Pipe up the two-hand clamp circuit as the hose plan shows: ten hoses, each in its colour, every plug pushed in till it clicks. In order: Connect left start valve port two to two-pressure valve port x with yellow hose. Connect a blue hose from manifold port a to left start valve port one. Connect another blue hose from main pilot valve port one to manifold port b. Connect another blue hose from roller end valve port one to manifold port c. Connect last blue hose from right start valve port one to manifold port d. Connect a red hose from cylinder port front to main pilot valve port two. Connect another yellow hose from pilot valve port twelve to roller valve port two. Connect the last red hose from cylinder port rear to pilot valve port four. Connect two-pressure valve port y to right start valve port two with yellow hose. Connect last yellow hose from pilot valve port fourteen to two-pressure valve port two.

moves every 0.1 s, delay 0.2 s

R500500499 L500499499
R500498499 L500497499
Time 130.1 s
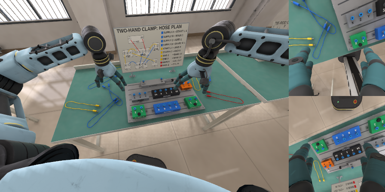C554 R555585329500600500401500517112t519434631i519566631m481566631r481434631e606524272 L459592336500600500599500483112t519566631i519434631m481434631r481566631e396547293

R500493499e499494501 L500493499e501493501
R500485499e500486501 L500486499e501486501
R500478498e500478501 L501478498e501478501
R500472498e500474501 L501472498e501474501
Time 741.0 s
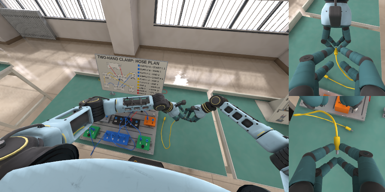C554 R575658321451587496491500600006t519490630i519511630m481506630r481496630e615584252 L558638319571570507509500400014t518515631i519485631m481485631r481515631e444593299

hold
hold
hold
hold
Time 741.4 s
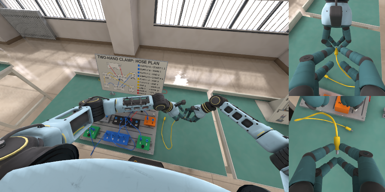C554 R575658321451587496491500600006t519490630i519511630m481506630r481496630e615584252 L558638319571570507509500400014t518515631i519485631m481485631r481515631e444593299

hold
L502505499
L506511499
L511517500
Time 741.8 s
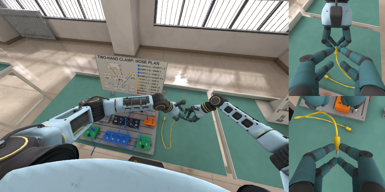C554 R575658321451587496491500600006t519490630i519511630m481506630r481496630e615584252 L558639319571570507509500400014t518515631i519485631m481485631r481515631e445593299

L513520500500499499500e517503496
L512518501
L510515500
L508511500
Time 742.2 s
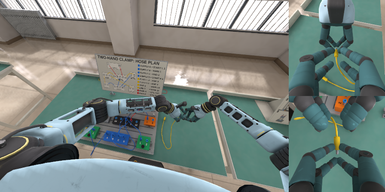C554 R575658321451587496491500600006t519490630i519511630m481506630r481496630e615584252 L562645319571570507509500400014t518515631i519485631m481485631r481515631e450595298

L506509500
hold
hold
Rt500515493i500474485
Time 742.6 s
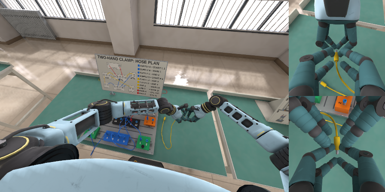C554 R575658321451587496491500600006t519490630i519511630m481506630r481496630e615584252 L566649320571570507510500400014t518515631i519485631m481485631r481515631e454595297

L499499499t500495500i500505500m500505500r500495500
hold
Lt500495500m500505500
Lt500495500i500505500m500505500r500495500
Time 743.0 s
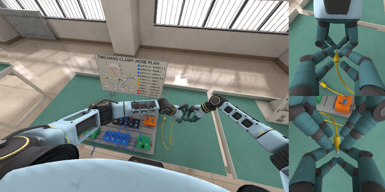C554 R575658321451587496491500600006t519490630i519511630m481506630r481496630e615584252 L566650320571570507510500400006t518511631i519488631m481489631r481512631e454595297

Lt500495500i500505500m500505500r500495500
Lt500495500m500505500r500495500
Lt500495500i500505500m500506500r500495500
Lt500495500i500505500m500507499r500494499
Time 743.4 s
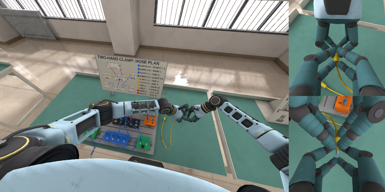C554 R575658321451587496491500600006t519490630i519511630m481506630r481496630e615584252 L566650320571570507510500400000t518506631i519492631m481491632r481509632e454595297

Lt500494500i500506500m500506499r500492499
Lt500495499i500508499m500503498r500497498
Lt500491496i500513494m500515494r500486494
Lt500491495i500514493
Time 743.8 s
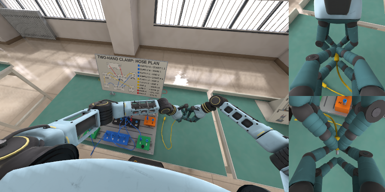C554 R575658321451587496491500600005t518490630i519511630m481506630r481496630e615584252 L566649320571570507510500400000t518504633i519492633m481491633r481509633e454595297

hold
Li500513494m500515494r500486494
hold
hold
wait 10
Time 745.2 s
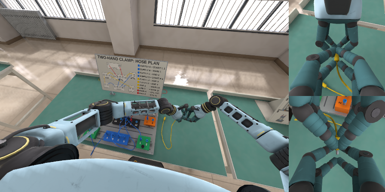C554 R575658321451587496491500600005t518490630i519511630m481506630r481496630e615584252 L566649320571570507510500400000t518504632i519493633m481492633r481509633e454595297

Rt500510496i500482491m500483491r500517490
Rt500502499i500496498m500496498r500504498
Rt500499500i500502500m500502500r500498500
Rt500497500i500504500m500504500r500497500
Rt500494500i500507500m500509500r500491500
Rt500492500i500508500m500510500r500489500
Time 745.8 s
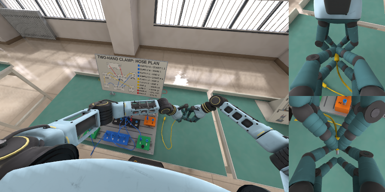C554 R575658321451587496491500600010t518487630i519514630m481508630r481493630e615584252 L566650320571570507510500400000t518504632i519493633m481492633r481509633e454595297

Rt500493501i500504501r500490501 Lt500491496i500514494m500516493r500484494
Rt500498501i500501501m500505501 Lt500490495i500516492m500517492r500483492
Lt500489495i500517492m500519491r500482492
Rr500498500 Lt500488494i500518491m500520490r500480491
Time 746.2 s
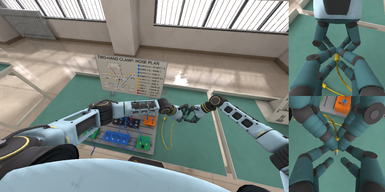C554 R575658321451587496491500600024t518480631i519520631m481517630r481483631e615584252 L566650320571570507510500400000t518504632i519493633m481492633r481509633e454595297

Rm500501500 Lt500487494i500519490m500521489r500479490
Lt500487493i500521489m500523488r500478489
R501498499 L497499498t500486493m500524488r500477488
R507493499 L491497494t500485492i500523487m500525486r500476487
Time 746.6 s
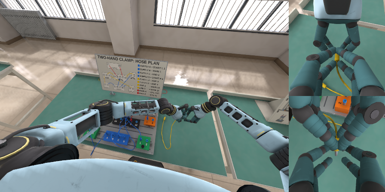C554 R575658321451587496491500600022t518481631i519519631m481519631r481481631e615584252 L566650320571570507510500400000t518503632i519493633m481492633r481509633e454595297

R509491502500497498500 L482495488i500524486m500526485r500475486
R499496508501489493500 L470491480t500484491i500525485m500527484r500473485
R482505516502480487500 L460488473t500483491i500526485m500528484r500472485
R463518521505472482500 L449485467t500482490i500527484m500529483r500471483
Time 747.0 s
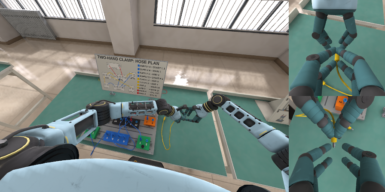C554 R576657323455589493483500599022t518481631i519519631m481519631r481481631e614583254 L559648315571570508510500401000t518503632i519493632m481492633r481509633e447597297

R451527525508467478500e457509548 L444484464i500528483m500530482r500470483e442500491
R445533526511464477500e450509547 L446484464t500481489i500529482m500532481r500469481
R445535525513465478500 L454486468t500480488i500530481m500533479r500468480
R452536522513469482500 L466489475t500479488i500531480m500533478r500467479
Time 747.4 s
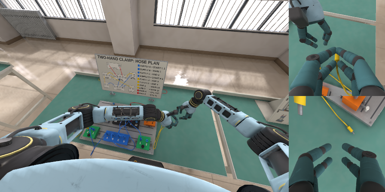C554 R561667331483598489445500584022t518481631i519519631m481519631r481481631e602586269 L541642303571570508510501401000t518503632i519493632m481493633r481508633e428597292

R462534517512475486500 L477493483t500479487i500532479m500534477r500466478
R474530512509484492500 L489496490t500478486i500533477m500535476r500465476
R485523507506492496500 Lt500477486i500534476m500536475r500464476
R493514503 L500500498t500477485i500535475m500537474r500463474
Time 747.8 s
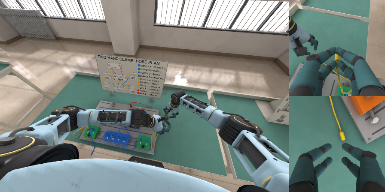C554 R549679338499600498424501565022t518481631i519519631m481519631r481481631e584590278 L533639297571570508510500401000t518503631i519493632m481493633r481508633e418596289

Lt500476485i500536474m500538473r500462473
Lt501476484i500537473m500539471r500462472
Lt501475483i500538471m500540470r500461471
R500499498 Lt500474483i500539470m500540469r500460470
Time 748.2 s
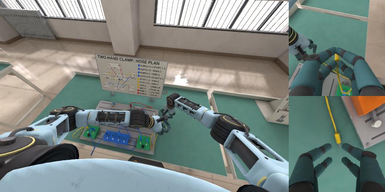C554 R548681338500600500424500564022t518481631i519519631m481519631r481481631e580591278 L533639297571570507510500400000t518502631i519493632m481493633r481508633e418596289

Lt500474482i500540469m500541468r500459469
Lt500473482i500540468m500542467r500458468
Lt500473481i500541467m500543465r500458466
Lt500472480i500542465m500543464r500457465
R501499499 Lm500544463r500456464
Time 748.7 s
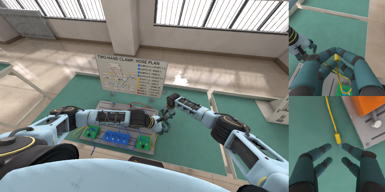C554 R548681338500600500424500565022t518481631i519519631m481519631r481481631e581591278 L533639297571570507510500400000t518502631i519493632m481493633r481508633e418596289

L501500498t500471479i500543463m500544462r500456463
Lt500470478i500544462m500545460r500455461
Li500544461m500546459r500454460
Lt500469477i500545459m500546458r500454459
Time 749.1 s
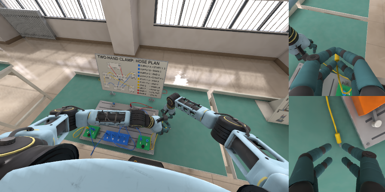C554 R548681338500600500424500565022t518481631i519519631m481519631r481481631e581591278 L533639297571570507510500400000t518502631i519493632m481493633r481508633e418596289

Lt501469476i500546458m500547456r500453457
Lt501468475i500546457m500547455r500453456
Li500547456m500548454r500452455
Lt500467474i500547454m500548452r500452453
Li500547453
hold
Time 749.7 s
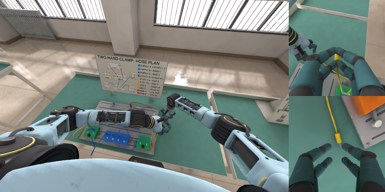C554 R548681338500600500424500565022t518481631i519519631m481519631r481481631e581591278 L533639297571570507510500400000t519502631i519493632m481493633r481508633e418596289

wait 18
R498503500500495500500
R497507501500490500500
R495512501500485500500
R495515501500483500500
R495515501500486500500
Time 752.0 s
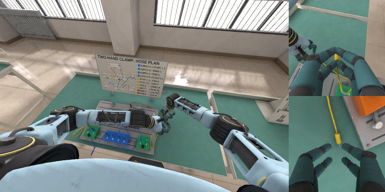C554 R547684339500600500417500556022t518481631i519519631m481519631r481481631e577592278 L533639297571570507510500400000t519502631i519493632m481493633r481508633e418596289

R496514501501490500500
R498512500
R500510499t500505500i500495500m500495500r500505500
R500506498
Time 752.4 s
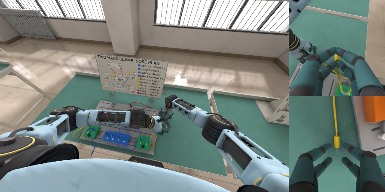C554 R546689339500600500410500544022t518481631i519519631m481519631r481481631e570593279 L533639297571570507510500400000t519502631i519493632m481493633r481508633e418596289

R500502498500500499500t500505500m500495500
Rt500505500i500495500m500495500r500505500 L500500500
Rt500505500i500495500m500495500r500505500
Rt500505500r500505500
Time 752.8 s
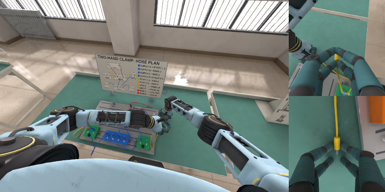C554 R546690340500600500410500544012t518486631i519514631m481514631r481486631e568593280 L533640297571570507510500400000t519502631i519493632m481493633r481508633e418596290

Rt500499500i500501500m500495500r500505500
Rt500499500i500501500m500495500r500505500
Rm500495500r500505500
Rt500501500i500499500m500497500r500502500
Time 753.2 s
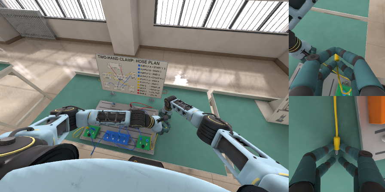C554 R546690340500600500410500544010t518487631i519513631m481509631r481491631e568593280 L533640298571570507510500400000t519502631i519493632m481493633r481508633e418596289

Rt500508497i500489496m500491496r500509496
Rt500515493i500478489m500482489r500519489
Rt500519490i500472484m500474483r500526483
R501502498t500517492m500476484
